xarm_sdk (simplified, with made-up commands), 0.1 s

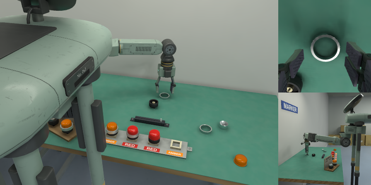R 739 -270 49, 0 0 -100, 34 -94 0, 68. Base. Camera -377 -400 716, 83 20 -52, 24 -97 1
arm.set_servo_cartesian([739.0, -269.5, 48.9, -179.8, -0.1, 19.7])
arm.set_gripper_position(485)
base.move(0.0, 0.0, 0.0)

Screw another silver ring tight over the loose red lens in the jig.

arm.set_servo_cartesian([739.0, -269.5, 40.9, -179.9, -0.2, 19.7])
base.move(-0.1, 0.1, 0.0)
